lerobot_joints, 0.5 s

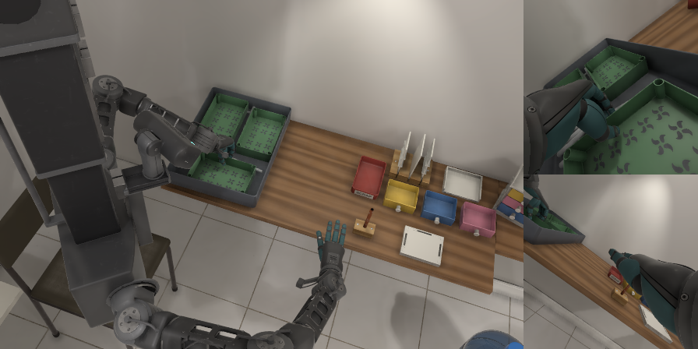R joints 115 44 -140 95 39 16 60, 630 -140 105, 29 37 -88, 51 72 47, 30, tips 56 104 74, 27 144 97, 4 153 102, -18 145 97. L joints 88 80 -104 125 42 -74 97, 483 385 35, 5 -5 -100, -77 -64 0, 22, tips 15 -28 125, 21 -65 125, 4 -65 125, -12 -66 122. Torso joints 209. Base. Camera 63 -747 1500, 28 55 -79, 92 -38 6
{"right_j1.pos": 114.9, "right_j2.pos": 44.0, "right_j3.pos": -139.7, "right_j4.pos": 94.5, "right_j5.pos": 38.8, "right_j6.pos": 15.7, "right_j7.pos": 60.3, "right_grip.pos": 31, "right_thumb_x.pos": 55.9, "right_thumb_y.pos": 104.0, "right_thumb_z.pos": 74.0, "right_index_x.pos": 27.1, "right_index_y.pos": 143.8, "right_index_z.pos": 96.8, "right_middle_x.pos": 4.1, "right_middle_y.pos": 153.3, "right_middle_z.pos": 102.0, "right_ring_x.pos": -17.6, "right_ring_y.pos": 145.1, "right_ring_z.pos": 97.5, "left_j1.pos": 88.3, "left_j2.pos": 80.3, "left_j3.pos": -104.4, "left_j4.pos": 124.9, "left_j5.pos": 41.9, "left_j6.pos": -73.9, "left_j7.pos": 97.1, "left_grip.pos": 23, "left_thumb_x.pos": 14.7, "left_thumb_y.pos": -28.2, "left_thumb_z.pos": 124.6, "left_index_x.pos": 21.2, "left_index_y.pos": -65.0, "left_index_z.pos": 125.3, "left_middle_x.pos": 4.2, "left_middle_y.pos": -65.1, "left_middle_z.pos": 125.4, "left_ring_x.pos": -12.4, "left_ring_y.pos": -65.6, "left_ring_z.pos": 121.8, "t1.pos": 208.6, "forward.pos": 0.0, "left.pos": 0.0, "turn_left.pos": 0.0}

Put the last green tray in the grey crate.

{"right_j1.pos": 114.9, "right_j2.pos": 44.0, "right_j3.pos": -139.7, "right_j4.pos": 94.5, "right_j5.pos": 38.7, "right_j6.pos": 15.7, "right_j7.pos": 60.3, "right_grip.pos": 31, "right_thumb_x.pos": 56.0, "right_thumb_y.pos": 104.0, "right_thumb_z.pos": 73.9, "right_index_x.pos": 27.3, "right_index_y.pos": 143.1, "right_index_z.pos": 97.4, "right_middle_x.pos": 4.9, "right_middle_y.pos": 153.8, "right_middle_z.pos": 101.9, "right_ring_x.pos": -17.7, "right_ring_y.pos": 145.0, "right_ring_z.pos": 97.5, "left_j1.pos": 92.6, "left_j2.pos": 83.2, "left_j3.pos": -98.2, "left_j4.pos": 128.4, "left_j5.pos": 49.4, "left_j6.pos": -78.9, "left_j7.pos": 92.4, "left_grip.pos": 42, "left_thumb_x.pos": 14.8, "left_thumb_y.pos": -16.5, "left_thumb_z.pos": 124.5, "left_index_x.pos": 21.2, "left_index_y.pos": -76.9, "left_index_z.pos": 125.3, "left_middle_x.pos": 4.1, "left_middle_y.pos": -77.0, "left_middle_z.pos": 125.4, "left_ring_x.pos": -12.5, "left_ring_y.pos": -77.5, "left_ring_z.pos": 121.8, "t1.pos": 208.6, "forward.pos": -0.1, "left.pos": 0.0, "turn_left.pos": 0.0}
